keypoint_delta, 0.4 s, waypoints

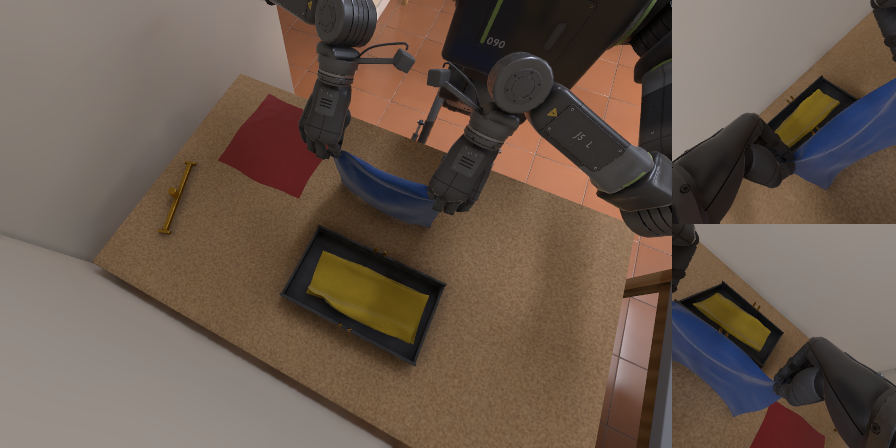R -18 523 352, 2 100 3, -38 3 -92, 0, tips 15 35 125, 21 48 125, 4 47 125, -13 47 122, -27 49 109. L 169 529 253, 2 100 3, 54 -3 84, 0, tips 15 -32 124, 20 -45 124, 4 -44 124, -13 -47 122, -28 -49 110. Base. Camera 759, -3 93 36, 100 3 0

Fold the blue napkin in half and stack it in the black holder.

R490410469500500502500500502t501518493i499493497m501497498r500501500l500501500 L490410470500500500500500500t501488497i501505498m501502500r500500500l500500500 B500500500
